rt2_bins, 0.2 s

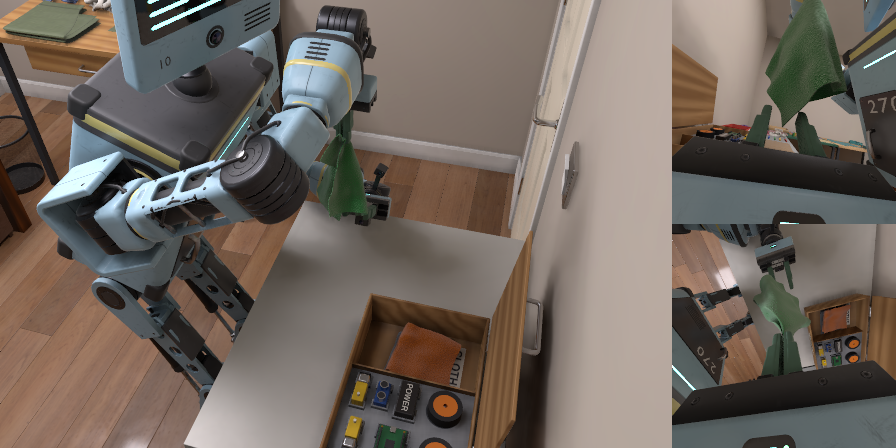R 373 29 428, 0 1 -100, 100 -3 0, 3. L 385 80 191, 1 -86 51, -100 -1 0, 34. Base. Camera 642 -878 1096, -22 69 -69, 96 29 -2

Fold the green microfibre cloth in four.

0 128 128 128 128 128 128 255 128 127 129 128 128 128 175 128 128 128
